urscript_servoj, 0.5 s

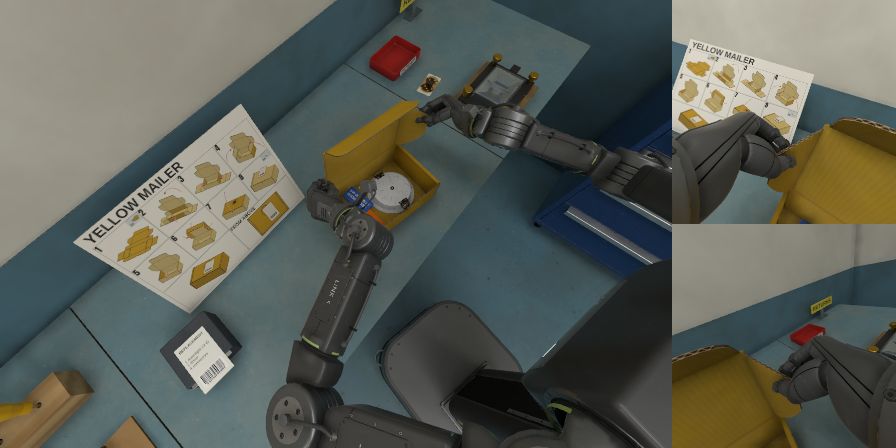R joints 30 40 -36 114 10 -63 112, 600 -170 196, 56 58 -59, 72 -69 0, 0, tips 13 35 104, 17 44 105, 2 43 105, -10 42 101, -23 41 91. L joints 47 41 -61 114 5 -71 133, 593 113 193, 58 -56 -59, -69 -73 1, 0, tips 14 -35 104, 18 -45 105, 2 -44 105, -10 -43 101, -23 -41 92. Torso joints 734. Base. Camera 298 289 800, 32 -21 -93, -60 -80 -3
servoj([0.5168, 0.6966, -0.6292, 1.9834, 0.1785, -1.0937, 1.9516]) # right
rq_move(255) # right
set_thumb([0.013, 0.035, 0.104]) # right
set_index([0.017, 0.044, 0.105]) # right
set_middle([0.002, 0.043, 0.105]) # right
set_ring([-0.010, 0.042, 0.101]) # right
set_little([-0.023, 0.041, 0.091]) # right
servoj([0.8165, 0.7094, -1.0709, 1.9886, 0.0850, -1.2375, 2.3241]) # left
rq_move(255) # left
set_thumb([0.014, -0.035, 0.104]) # left
set_index([0.018, -0.045, 0.105]) # left
set_middle([0.002, -0.044, 0.105]) # left
set_ring([-0.010, -0.043, 0.101]) # left
set_little([-0.023, -0.041, 0.092]) # left
set_torso([0.734])
set_base([0.000, 0.000, 0.0000])

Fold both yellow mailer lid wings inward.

servoj([0.5393, 0.7519, -0.6573, 2.0017, 0.3059, -1.0546, 1.8467]) # right
set_thumb([0.013, 0.032, 0.104]) # right
set_index([0.016, 0.047, 0.105]) # right
set_middle([0.002, 0.045, 0.105]) # right
set_ring([-0.011, 0.045, 0.101]) # right
set_little([-0.023, 0.044, 0.091]) # right
servoj([0.8396, 0.7500, -1.0884, 2.0149, 0.1872, -1.1701, 2.2212]) # left
set_thumb([0.014, -0.034, 0.104]) # left
set_index([0.019, -0.047, 0.105]) # left
set_middle([0.003, -0.046, 0.105]) # left
set_ring([-0.010, -0.045, 0.101]) # left
set_little([-0.023, -0.044, 0.092]) # left
